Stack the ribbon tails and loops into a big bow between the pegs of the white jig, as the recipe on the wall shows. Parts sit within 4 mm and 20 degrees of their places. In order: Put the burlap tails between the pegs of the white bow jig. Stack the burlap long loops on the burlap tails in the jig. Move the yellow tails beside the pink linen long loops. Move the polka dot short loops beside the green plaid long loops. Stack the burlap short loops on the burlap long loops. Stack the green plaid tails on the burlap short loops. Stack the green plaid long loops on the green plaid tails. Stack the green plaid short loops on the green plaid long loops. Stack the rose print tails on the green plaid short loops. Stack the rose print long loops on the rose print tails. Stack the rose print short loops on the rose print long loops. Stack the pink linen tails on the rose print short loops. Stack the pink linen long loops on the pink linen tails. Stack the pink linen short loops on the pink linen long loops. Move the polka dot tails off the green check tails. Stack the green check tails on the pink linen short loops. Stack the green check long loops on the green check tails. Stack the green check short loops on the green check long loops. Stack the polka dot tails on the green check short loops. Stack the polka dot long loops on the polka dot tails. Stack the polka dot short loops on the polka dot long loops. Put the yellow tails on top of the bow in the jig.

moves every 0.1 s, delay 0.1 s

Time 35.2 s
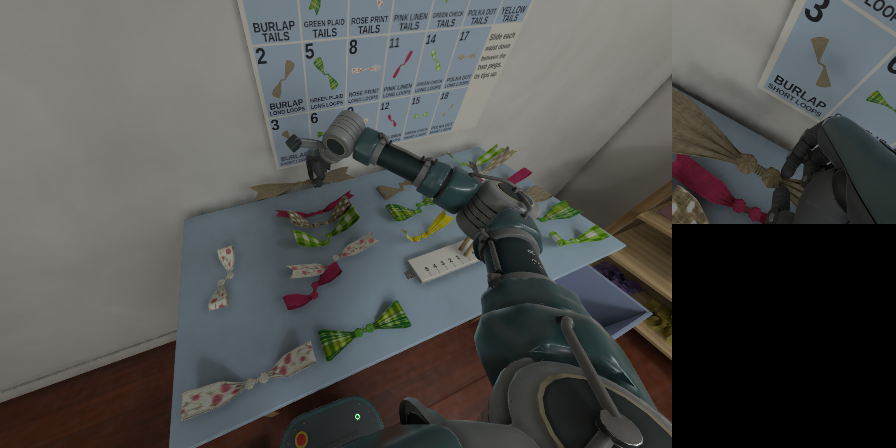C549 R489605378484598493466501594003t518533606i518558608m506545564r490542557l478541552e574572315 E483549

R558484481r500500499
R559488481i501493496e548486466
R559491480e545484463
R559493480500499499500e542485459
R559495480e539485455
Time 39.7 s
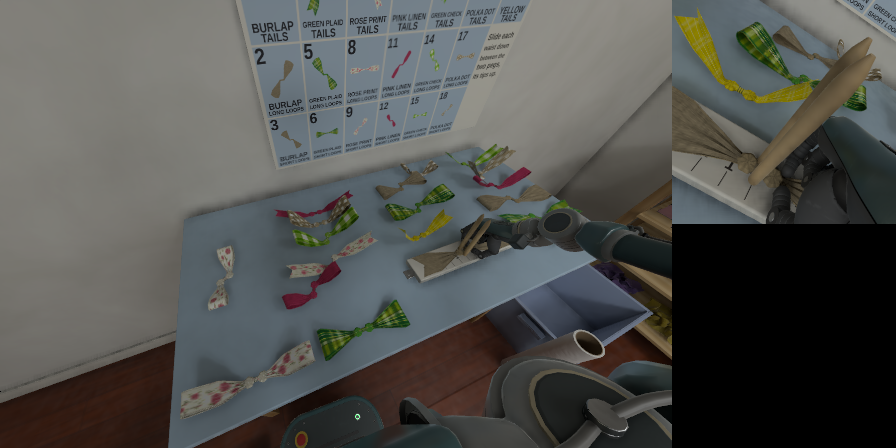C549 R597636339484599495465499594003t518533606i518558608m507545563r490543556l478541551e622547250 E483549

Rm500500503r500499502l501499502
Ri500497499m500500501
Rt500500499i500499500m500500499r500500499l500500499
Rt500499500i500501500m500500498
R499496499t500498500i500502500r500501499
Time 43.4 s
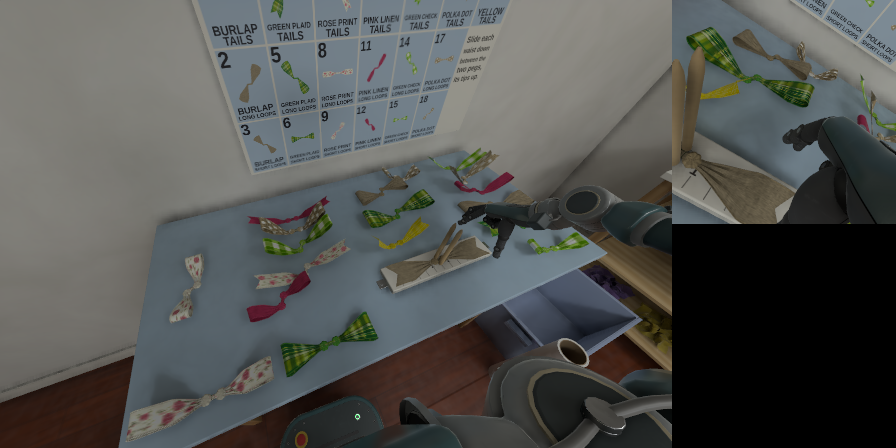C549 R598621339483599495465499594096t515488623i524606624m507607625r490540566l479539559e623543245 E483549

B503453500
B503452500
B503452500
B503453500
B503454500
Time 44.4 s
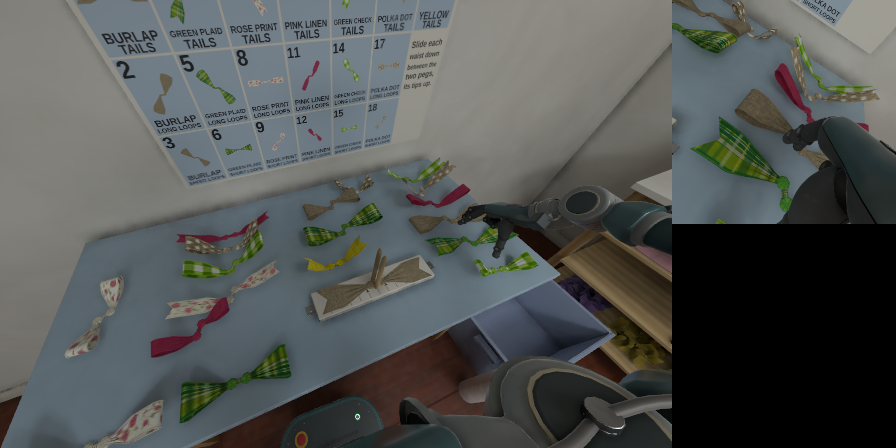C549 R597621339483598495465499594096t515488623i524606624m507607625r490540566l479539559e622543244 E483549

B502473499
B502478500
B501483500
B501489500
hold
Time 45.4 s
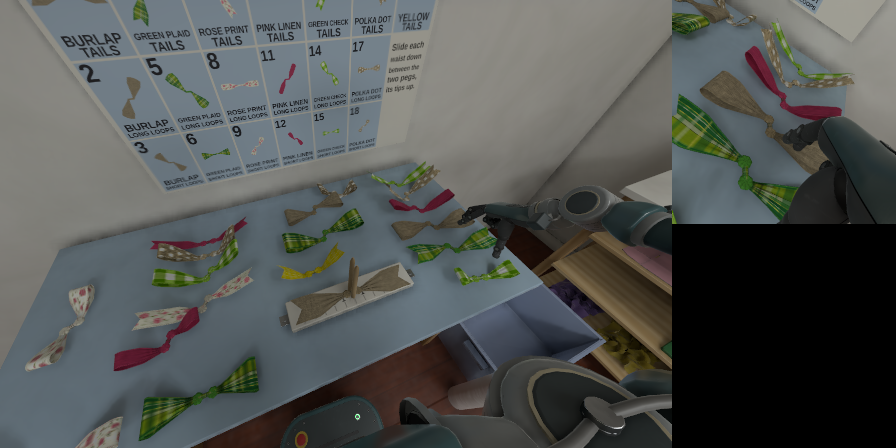C549 R597620339484599495465499594096t515488623i524606624m507607625r490540566l479539559e623543244 E483549

hold
hold
R500499507t500504501i500496501m500495500
R503499516t500505501i500495501m500494500
R505498527i500495500m500494500
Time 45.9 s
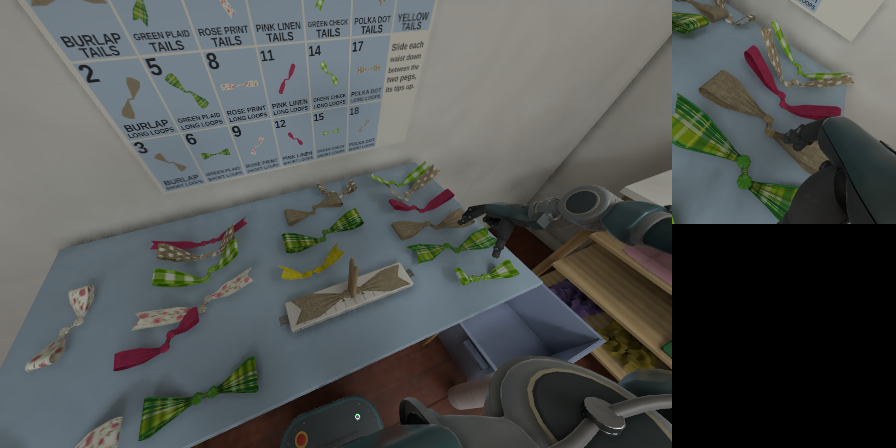C549 R598621340483599495465499594096t515489623i524604625m507605625r490540566l479539559e622543246 E483549

R506496534499501500500t500506500i500495500m500494500
R507493543t500506501i500498500m500497500
R508492548498501500500t500503500i500498500m500498500
R507495544m500499500
R506499534499501499500
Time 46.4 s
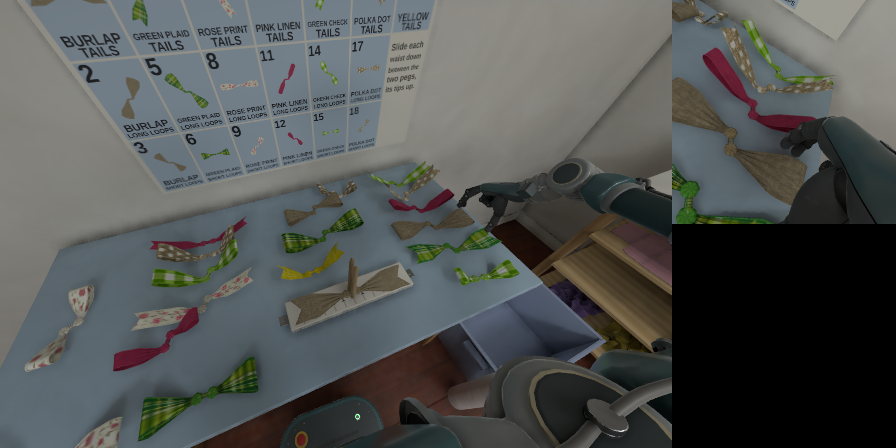C549 R602619360483598493466501594085t515497625i524598625m506598625r490540566l479539559e620551262 E483549

R504504520
R502506509
R500505502
hold
hold
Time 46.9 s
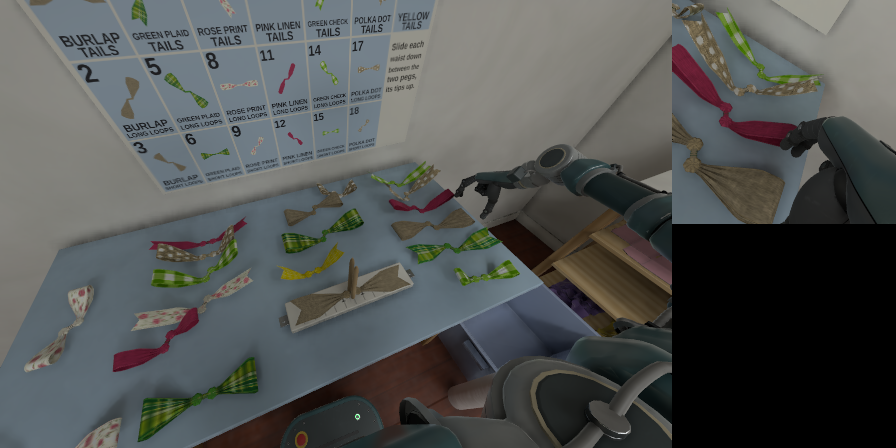C549 R604621370484598492466502594085t515497624i523597625m506597625r490540566l479539559e617555272 E483549

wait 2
Rt500504500i500496500m500497500
R499500499501501499500t500506500i500494500m500494500
R498507499502505493500t500506500i500494500
R498515498504509488500i500498500m500498500
R497520498504508488500t500508500i500496500m500496500r500500498l500501499
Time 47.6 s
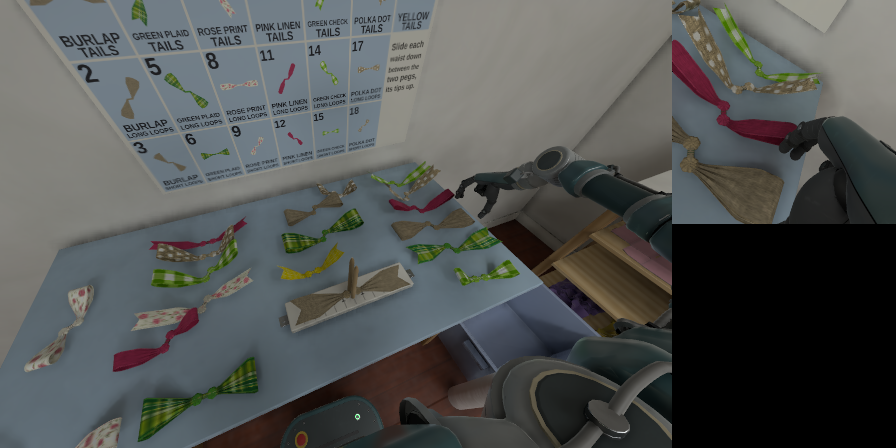C549 R604622370488599494469502595074t515502624i523591625m506592625r490540566l479539559e617555271 E483549

R497522498503506492500t500501500i500499500m500498500r499500500l500500501
R497520499502503496500l500500501
R499516499r500500501
R500510498
R499505498
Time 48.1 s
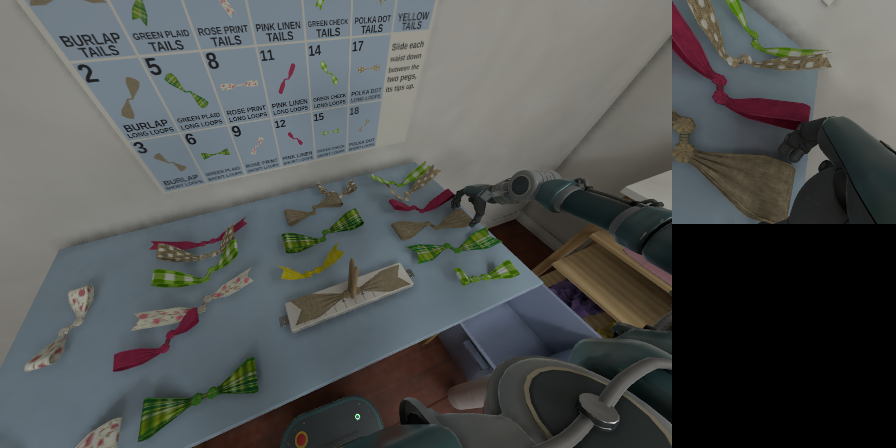C549 R604633370500600499478501598069t515505624i523589625m506589625r490540566l479539560e617556271 E483549

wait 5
R498499499
hold
hold
hold
Rt500506500i500494500m500495500
hold
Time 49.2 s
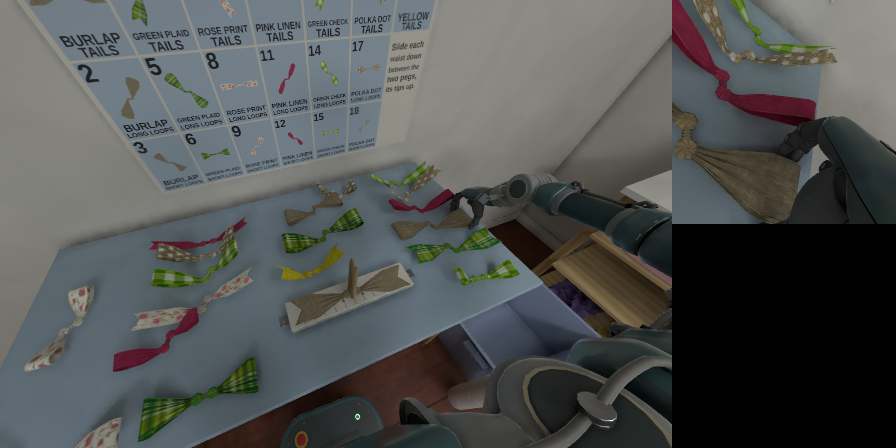C549 R604634370500600499478501598070t515504624i523589625m506589625r490540566l479539560e617556271 E483549

Rt500506500i500494500m500495500
Rt500505500i500495500m500495500
Rt500500501i500495500m500499500
Ri501500500
Rt501512500i500496500m500496500r500500499l500500499
Rt502524496i499491499m500490498r500500497l500500497
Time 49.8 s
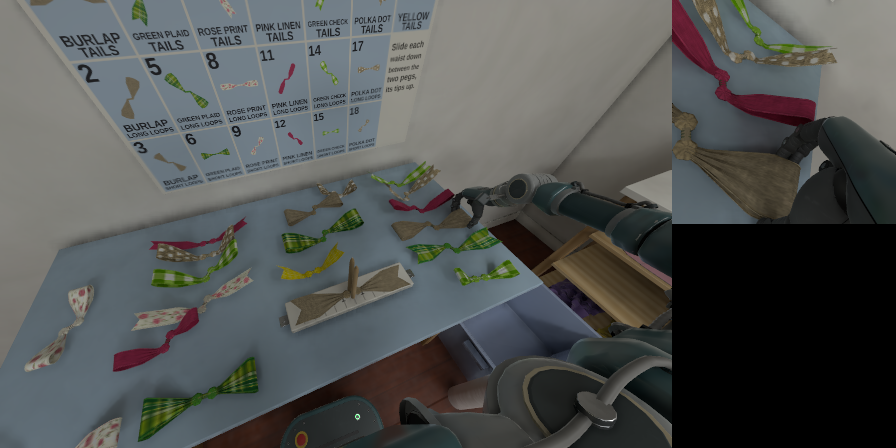C549 R604634370500600499478501598059t515509625i524581625m506584625r490540566l479539560e617556271 E483549

Rt502531494i499486498m500486497l501500497
Rt502528494i499485498m500485497r500500497
Rt501529494i499483498m499484497r500500497l501501497
hold
Rr500500497l500500498
Rt502530494r500500497l500500498
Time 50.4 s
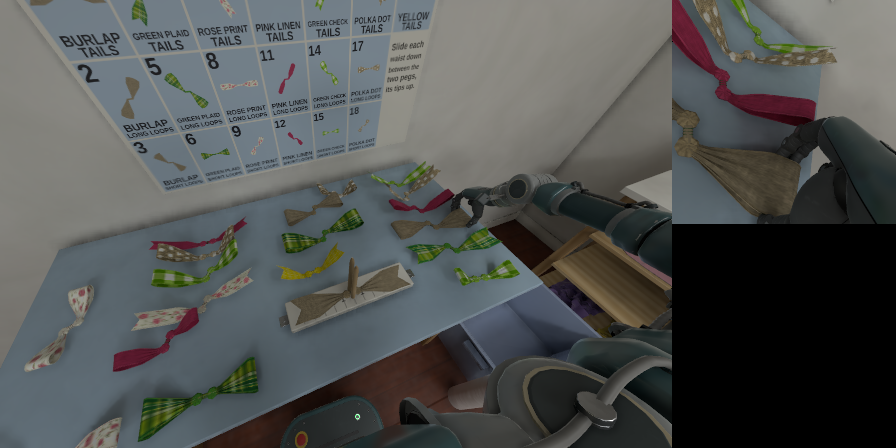C549 R604634370500600499478501598054t515512625i524581625m506583625r490540561l479540555e617556271 E483549

hold
R499496498i498485498m500485497r500501497l500501498
R499492499
R498486499
R498480499r499501499l500501499
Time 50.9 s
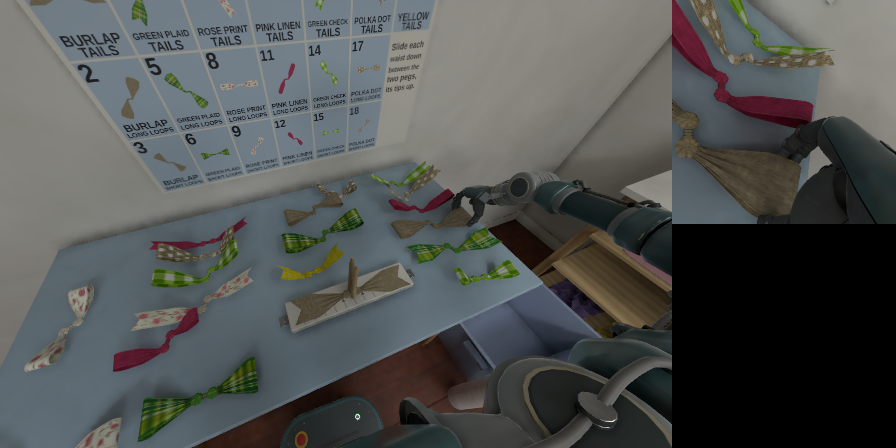C549 R604632370500600499478501598054t515512625i523581625m506582625r490541557l479541552e617556271 E483549

R499478498
R499481498
R499488499r500502499
hold
hold
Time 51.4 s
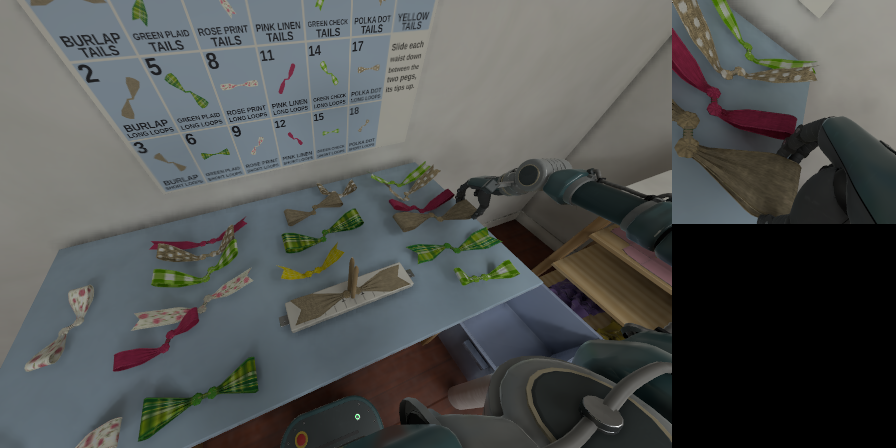C549 R604624371500600499478501598054t515512625i523581625m506582625r490543556l478541551e618554269 E483549

hold
hold
B500498500
B501490500
B501480500
B502470500
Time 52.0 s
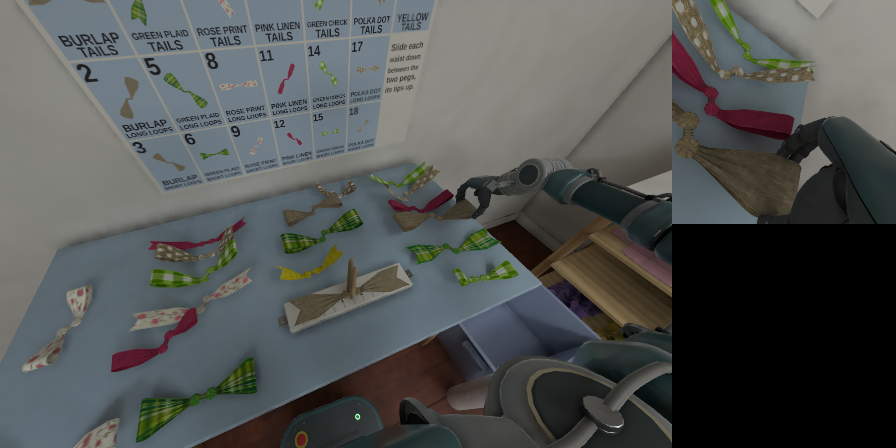C549 R604624371500600499478501598054t515512625i523581625m506582625r490543556l478541551e619554269 E483549

B502464500
B502462500
B501466500
B501473500
B501482500
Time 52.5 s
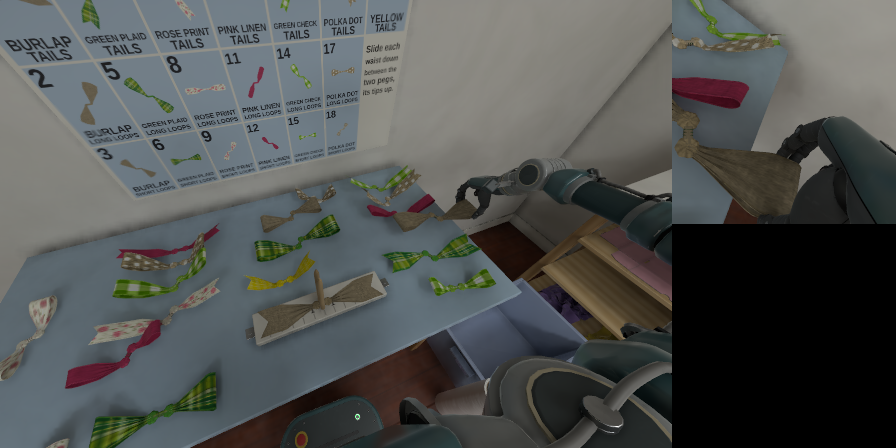C549 R604625370500600499478501598054t515512625i523581625m506582625r490543556l478541551e617554269 E483549

hold
hold
hold
Rt501530494
hold
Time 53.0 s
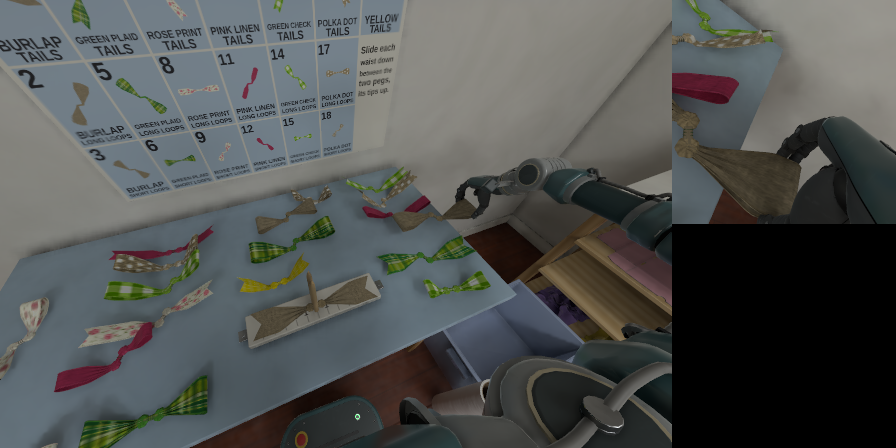C549 R604624370500600499478501598054t515512625i523581625m506582625r490543556l478541551e619554269 E483549

hold
hold
hold
hold
R499494499
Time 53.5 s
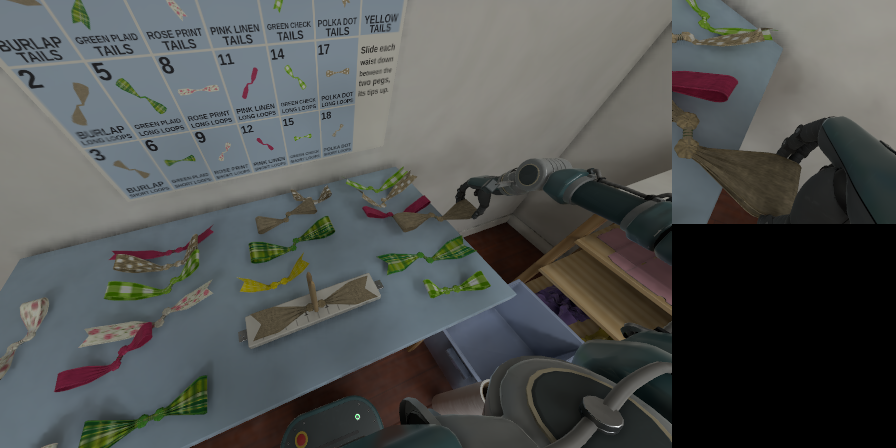C549 R604624370500600499478501598054t515512625i523581625m506582625r490543556l478541551e618554269 E483549

R499490499
R499492498
R499496498
hold
hold
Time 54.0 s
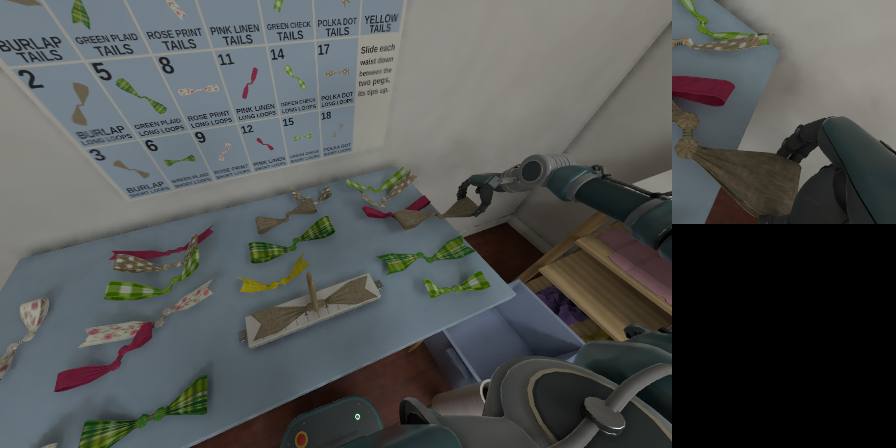C549 R604622371500600499478501598054t515512625i523581625m506582625r490543556l478541551e618554269 E483549

B500501500
B500507500
B499519500
B497533500
B496546500
B496555500
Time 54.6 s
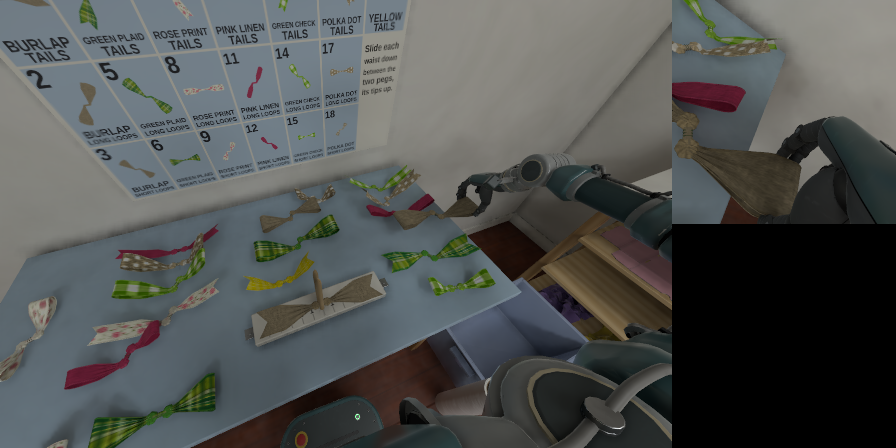C549 R603622370500600499478501598054t515512625i523581625m506582625r490543556l478541551e617553268 E483549

B496561500
B495564500
B495564500
B496561500
B496554500
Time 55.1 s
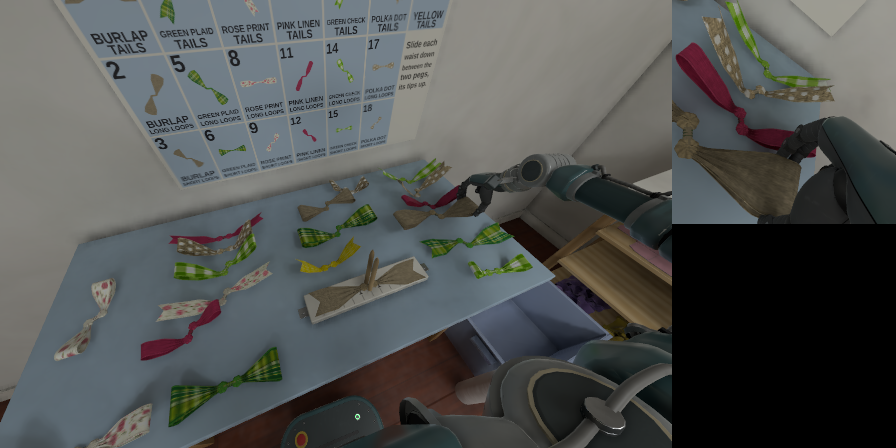C549 R604622370500600499478501598054t515512625i523581625m506582625r490543556l478541551e618554268 E483549

B497545500
B497534500
B499521500
hold
hold
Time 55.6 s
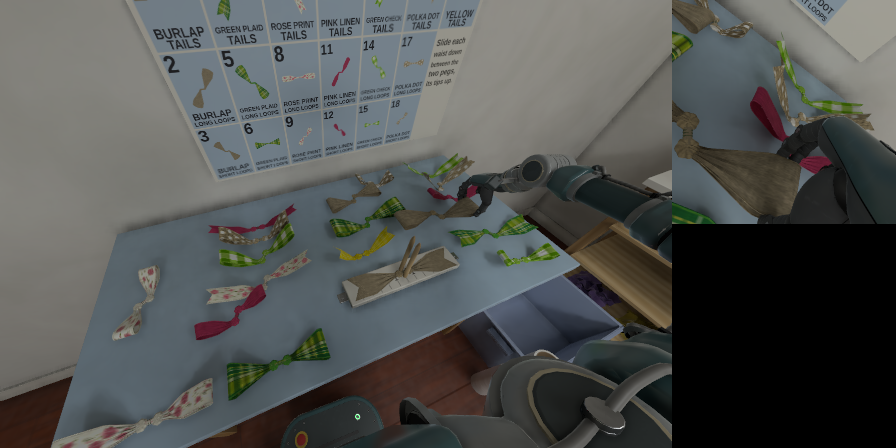C549 R605622371500600499478501598054t515512625i523581625m506582625r490543556l478541551e619554269 E483549

hold
hold
hold
hold
hold
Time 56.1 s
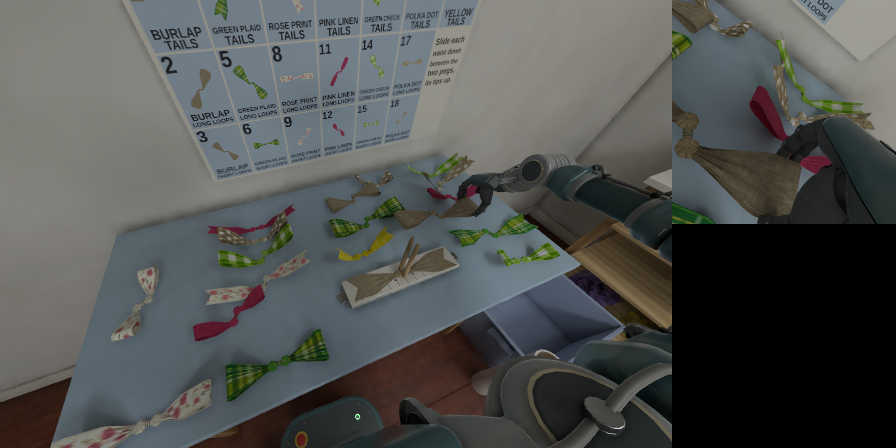C549 R604622370500600499478501598054t515512625i523581625m506582625r490543556l478541551e618554268 E483549

R500500499
hold
hold
R498498498
R495491497
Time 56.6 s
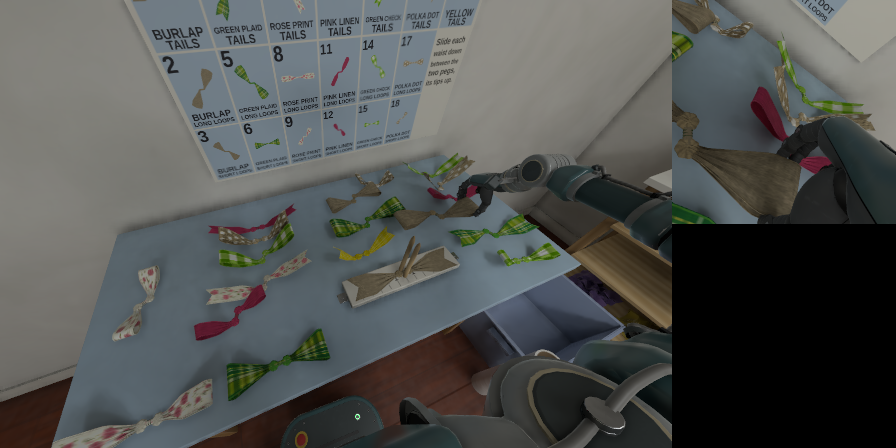C549 R604622371500600499478501598054t515512625i523581625m506582625r490543556l478541551e618554269 E483549

R492483496
R487474494500497500500
R482466492500493500500
R477457491500486501500
R474452493499480501500
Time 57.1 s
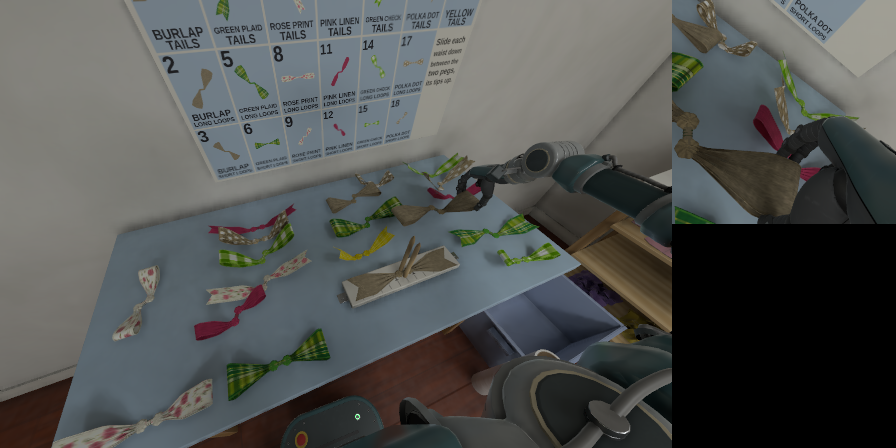C549 R599612369500600499473501596054t515512625i523581625m506582625r490543556l478541551e619552266 E483549

R470452503499476501500
R467457511499474501500
R460467503499473501500
R455477487499473501500
R454484471499474500500
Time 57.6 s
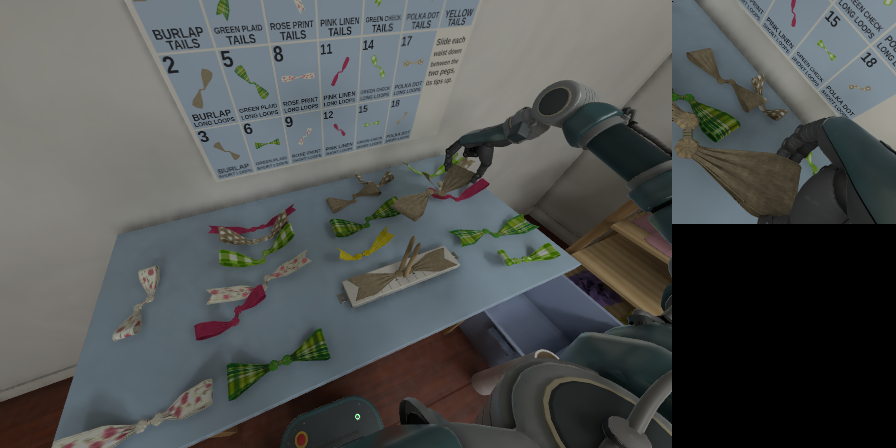C549 R583590370499600497436501577054t515512625i523581625m506582625r490543556l478541551e615554276 E483549

R456489463499475500500
R455496462498476501500
R454502466498478501500
R458508474498484500500
R466511482499491500500
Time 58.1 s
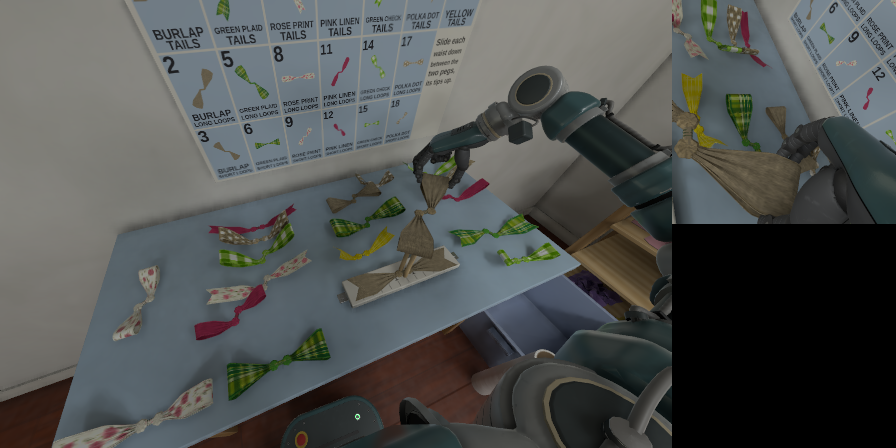C549 R559586354500600495409502541054t515512625i523581625m506582625r490543556l478541551e615554278 E483549

R476509488
R484506491500499501500
R492503495
hold
hold
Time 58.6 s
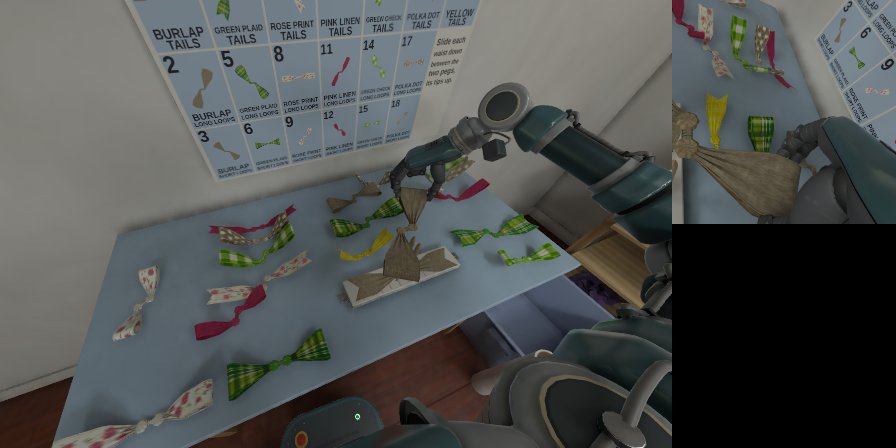C549 R547590348500600494406502533054t515512625i523581625m506582625r490543556l478541551e614555279 E483549

hold
hold
hold
R500500499
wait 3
R504499496
R508500494501500501500
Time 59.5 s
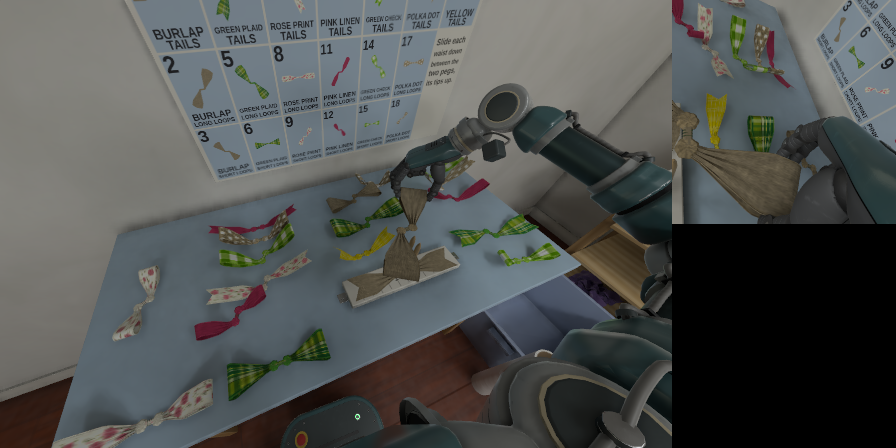C549 R548590348500600494406502533054t515512625i523581625m506582625r490543556l478541551e614555279 E483549

R512501492501501503500
R514502491501501503500
R511503493
R505505495500500501500
R501510498
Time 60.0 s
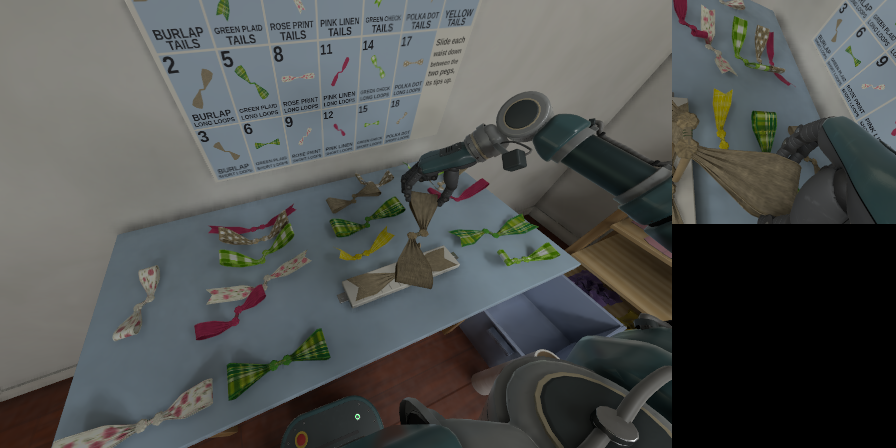C549 R554592346496600495406498534054t515512625i523581625m506582625r490543556l478541551e617553272 E483549

R500515498
R500520499
R500523498
R499529499
R499534499
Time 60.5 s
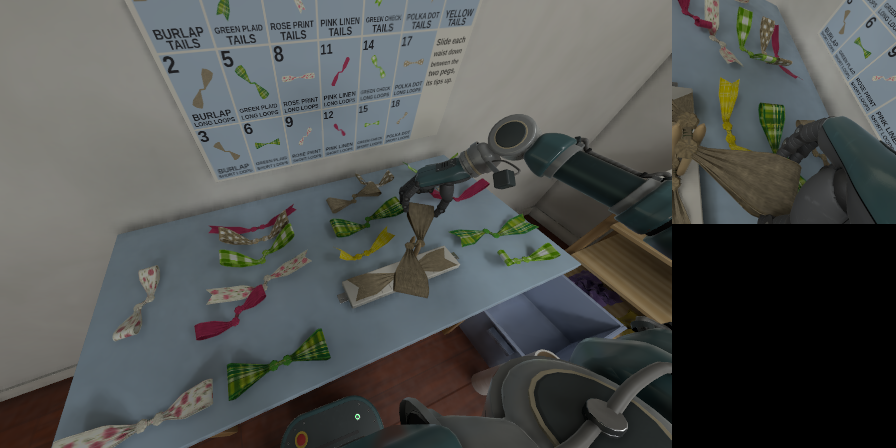C549 R554602345496600495406498534054t515512625i523581625m506582625r490543556l478541551e618553271 E483549

R499539499
R499542499
R499538499
R499532499
R499524498
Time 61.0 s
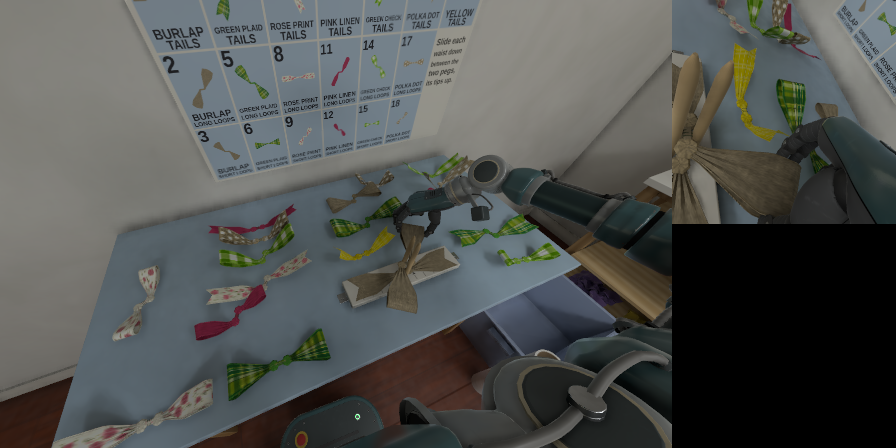C549 R554622345496600495406498534054t515512625i523581625m506583625r490543556l478541551e617556272 E483549

R499517498
R499510498
R499506499
hold
hold
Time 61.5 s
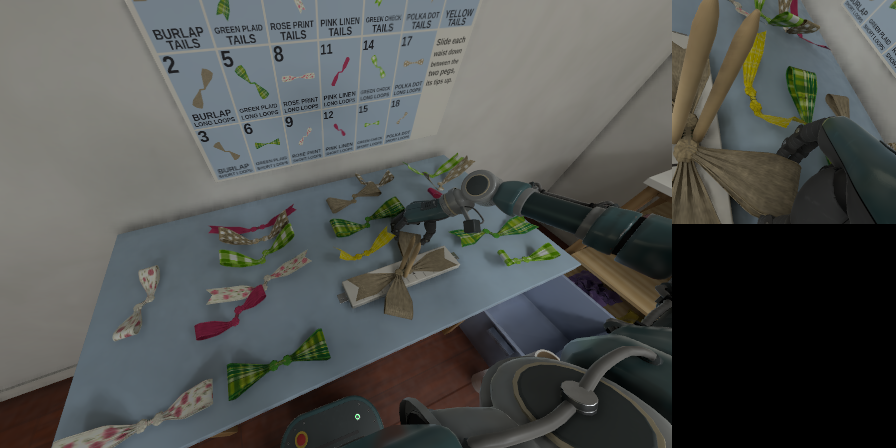C549 R554629345496600495406498534054t515512625i523581625m506583625r490543556l478541551e616558274 E483549

hold
R499500499t501515498i500492499m500492499
Rt501500500i500499500m500499500
Rt500499500i500501500m500501500
Rt500499500i500502500m500502500
R499498498t500499500i500503500m500503500
R499496498t500498500i500503500m500503500
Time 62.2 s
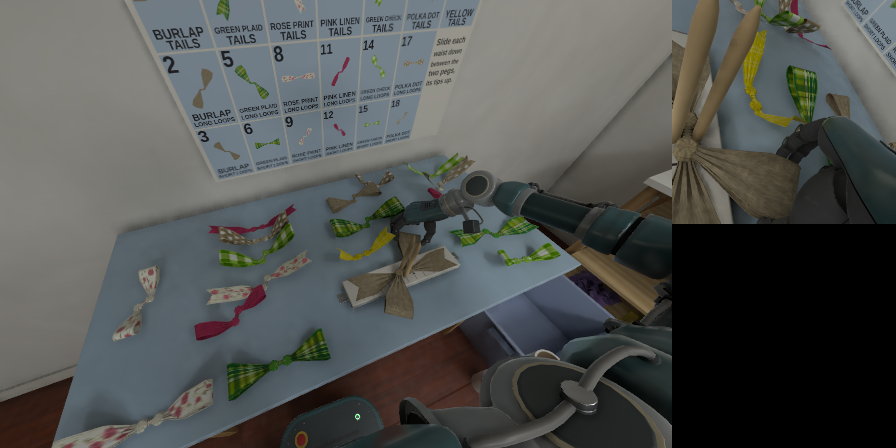C549 R554630345496600495406498534059t515509625i524582625m506584625r490543556l478541551e616558274 E483549

R500493499t500494500i500506500m500506500r500498504l500499501
R499489499t500496500i500504500m500503500r500499503l501498505
R496481498501501499500m500501500r500498507l500499504
R493475498503503498500r500500504l500499503
R491479498509508496500r500500503l500500502
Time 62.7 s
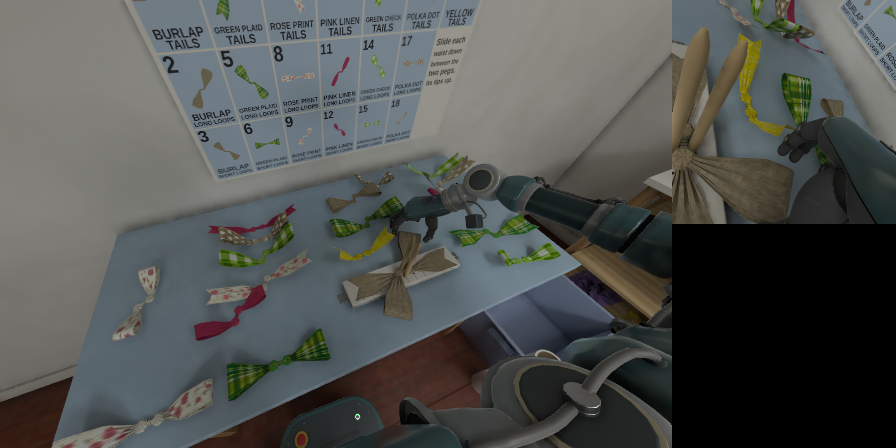C549 R553623345497600496406498535069t515505625i524588625m506589625r490541561l478540555e617557273 E483549

R488487496515513493500t500501500r500500502
R487492495517515491500r500500502l501500502
R487494495516515491500r500500502
R487496497515515491500r500500502l500500502
R488496497515516490500r500499501l500500502
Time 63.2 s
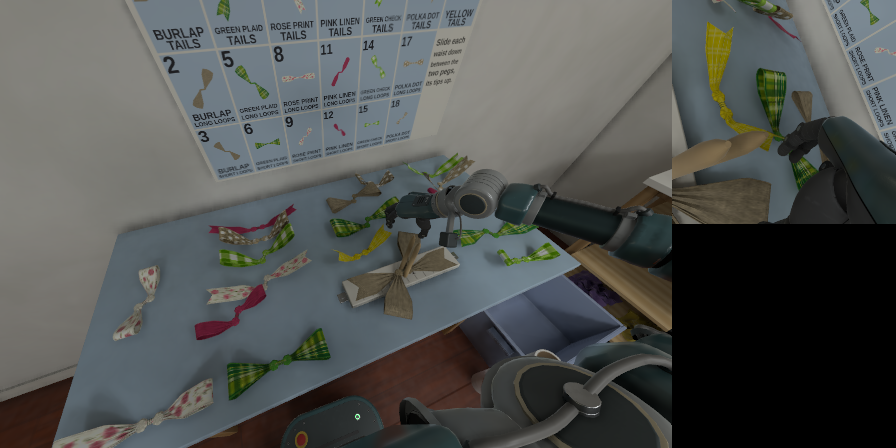C549 R548618344513597520417500555068t515505625i524588625m506589625r490541565l479539558e619552267 E483549

R487496498515516488500r500499501
R486496498516517486500
R485495499517519483500
R484495500516520482500
R484495500514520481500
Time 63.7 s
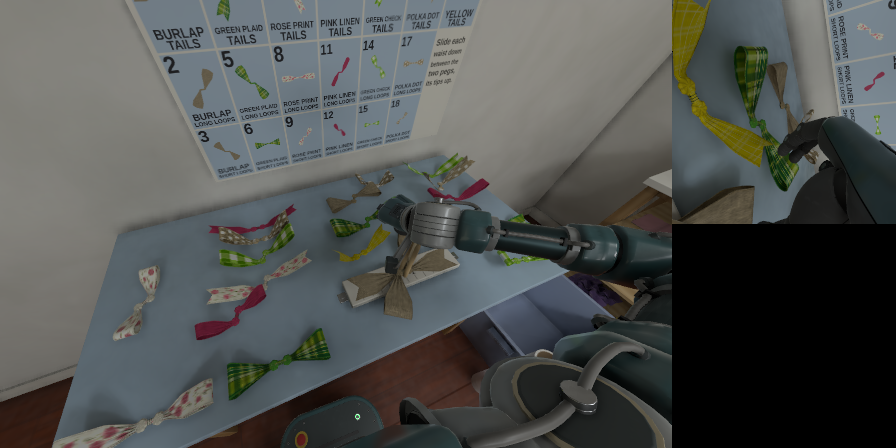C549 R543616344545582536437500577068t515505625i524588625m506589625r490540566l478539560e614561278 E483549

R483495499511517483500e457536547
R483496498508514485500
R488501499505508491500
R494507498501503496500
R499507498
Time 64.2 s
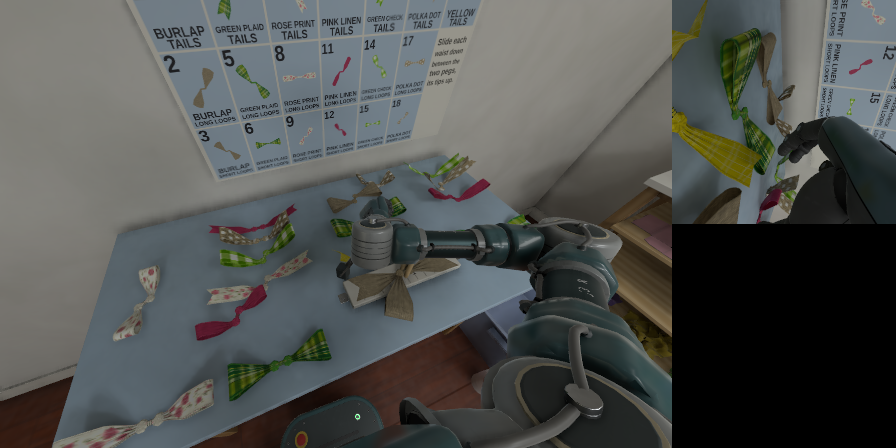C549 R537614344570563535456500590068t515505625i524588625m506589625r490540566l478539560e596578298 E483549

R499503499500500499500
hold
hold
hold
R495509500500495500500t500503500i500496500m500496500
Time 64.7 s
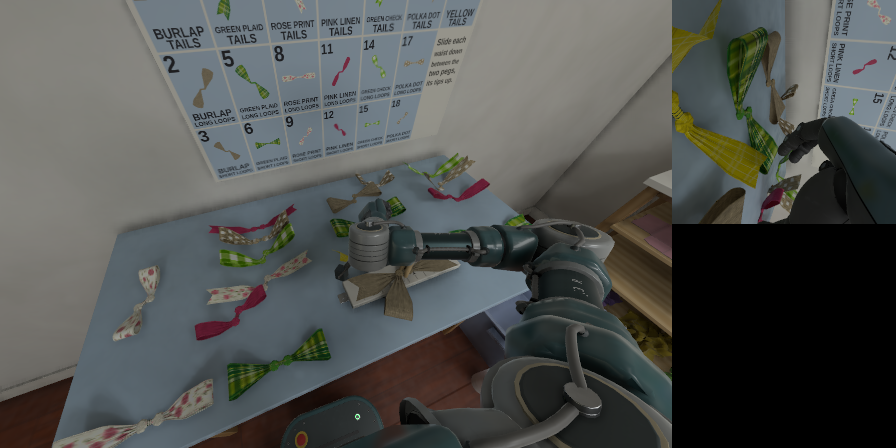C549 R536615345571562534456500590068t515505625i524588625m506589625r490540566l478539560e594579299 E483549

R492518502500491500500t500504500i500495500m500495500
R493521502500492500500t500504500i500495500m500495500
R496517501t500504500i500495500m500495500
R498511500t500504500i500495500m500495500
R498506499500499500500t500504500i500495500m500495500
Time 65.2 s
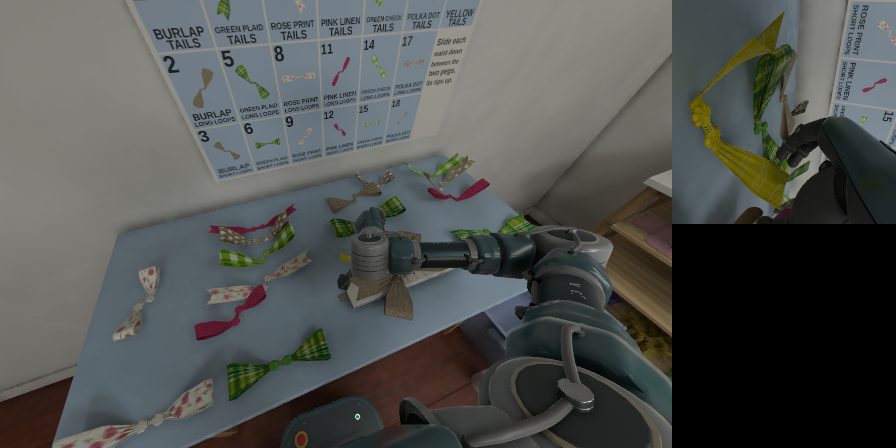C549 R534624346567562541448501585056t515510625i524581625m506582625r490540566l478539560e595581298 E483549

Rt500504500i500495500m500495500
Rt500504500i500495500m500495500
R500499499t500504500i500495500m500495500
Rt500504500i500495500m500495500
Rt500504500i500495500m500495500
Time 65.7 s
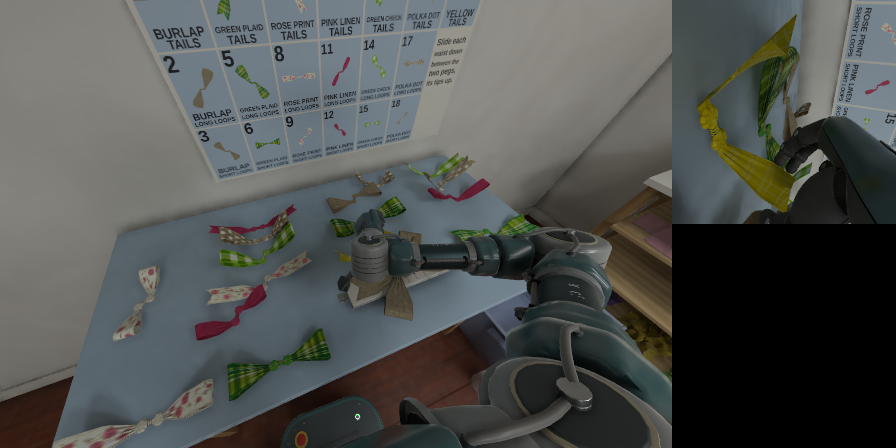C549 R534625346566562541447501585042t515516625i524573625m506574625r490540566l478539560e595581297 E483549

Rt500505500i500495500m500495500
Rt500505500i500495500m500495500
Rt500500499i500499500m500495500
Rt500505499i500498499m500498499
Rt501512498i499496499m500497498r500500498l501500498
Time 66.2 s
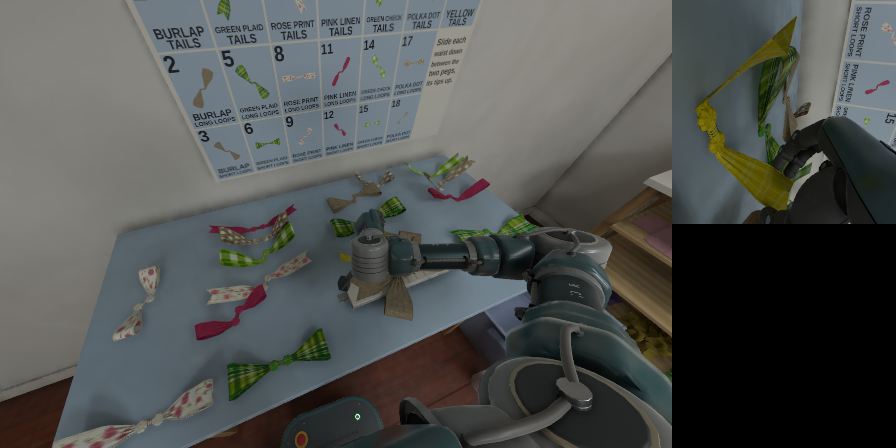C549 R534625346566562541447501585036t515518624i524569626m506568626r490540566l478539560e595581297 E483549

Rt501517497i499493498m500495497r500500497
Rr500500497l501500497
Rt501515497i499492498m500493498r500500497
Rr500500497l500500498
Rr500500497l500500498
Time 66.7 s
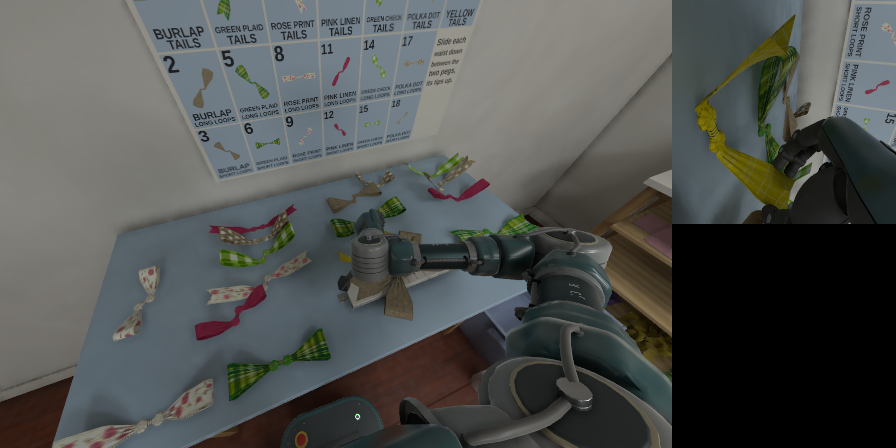C549 R534625346566562541447501585033t515520624i523569625m507569625r490540562l479539556e595581297 E483549

hold
Rm499493498r500500497l500501498
R499495499
R501489499r500501497l500501498
R506482502
R513477506
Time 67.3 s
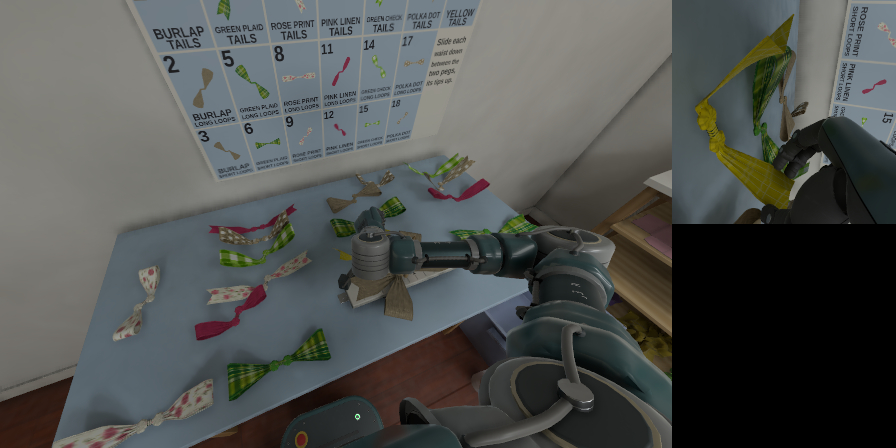C549 R534622346566562541447501585033t515520624i523569625m506568625r490541557l478541553e596581297 E483549

R524475512500501500500r499501499l500501499
R532474518
R538477527500503500500
R541481534500504500500r500502499l500500499
R540488541500504500500
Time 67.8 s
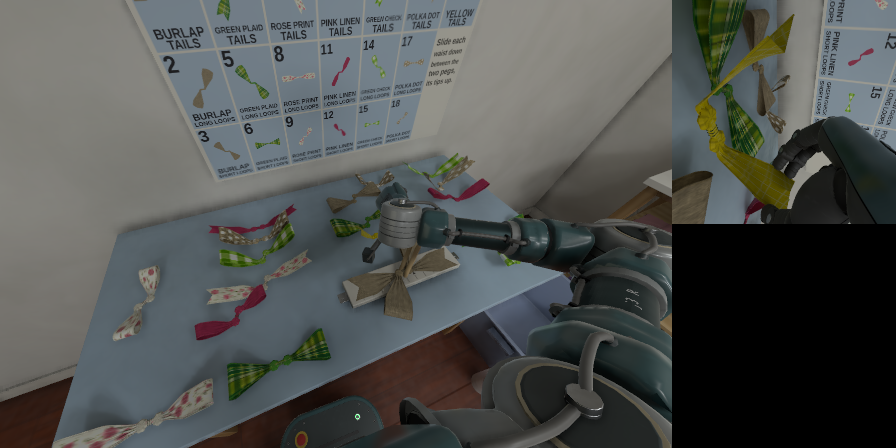C549 R549610356568563538450501586033t515520624i523569625m506568625r490542556l478542551e605570291 E483549

R538494545501504500500e507489493
R540499543501505500500e504492496
R544501537500505500500e505493494
R550504517500504500500e512490483
R555506500501504500500e518486473
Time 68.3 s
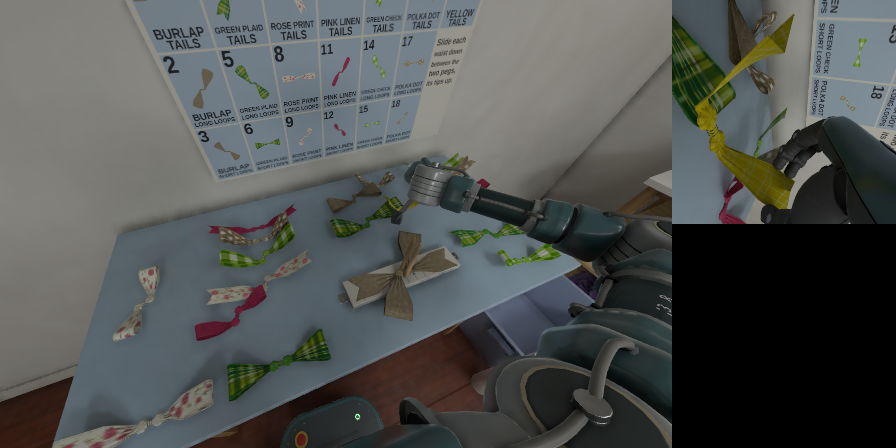C549 R572609377571563532458501591033t515520624i523569625m506568625r490543556l478542551e609565286 E483549

R556510498501504499500e516487475
R554514507500504500500
R544516513
R532515514500501500500
R520513509
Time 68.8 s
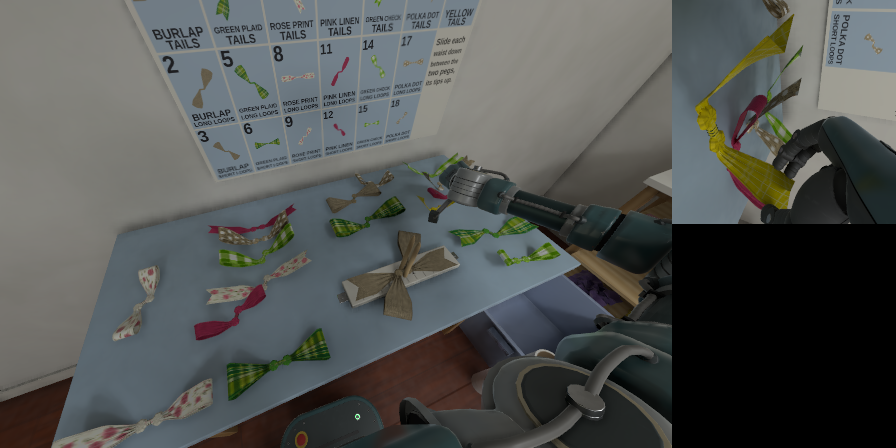C549 R599615380572563528463501593033t515520624i523569625m506568625r490543556l478542551e615560277 E483549

R510510504
R503505501
hold
R499499499
hold
R499500498
R499504499
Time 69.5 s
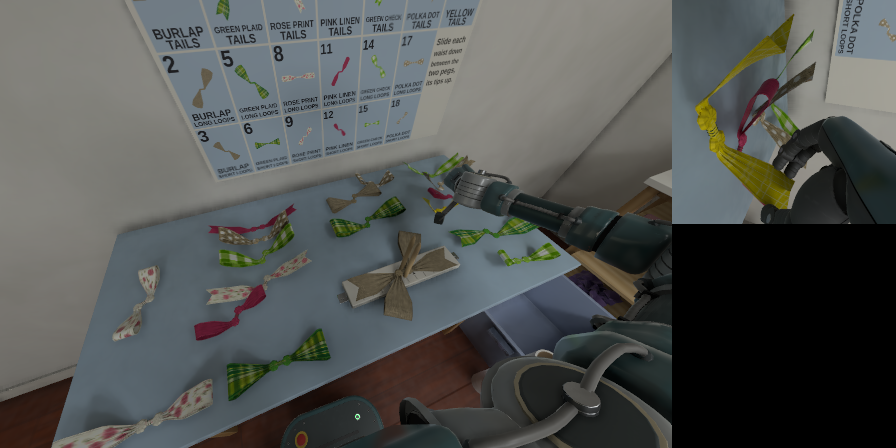C549 R603619382573563528463501593033t515520624i523569625m506568625r490543556l478542551e614560277 E483549

R500509499
R499511499
R499510499501500501500
R499507499
R500504498
